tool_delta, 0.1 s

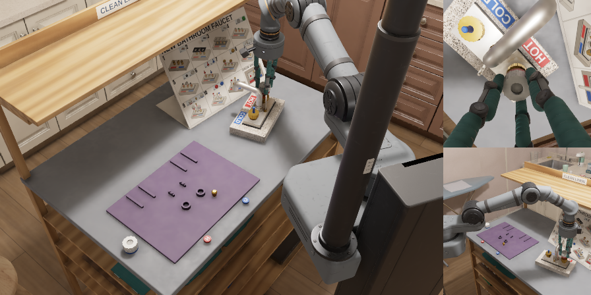R 156 955 1295, 0 100 0, -91 0 41, 37. Base. Camera 1072, 0 70 72, 100 0 0

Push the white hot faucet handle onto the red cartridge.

R499500508500500500488 B500500500
